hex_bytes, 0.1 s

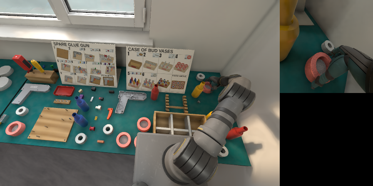R 493 736 532, 0 100 0, -12 0 99, 61, tips 12 -10 103, 13 89 104, 5 37 63. Base. Head 4 57. Camera 771, 0 84 54, 100 0 0

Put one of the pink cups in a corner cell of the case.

8008008008008008005E180081A8008007E6800800800800800800800800800
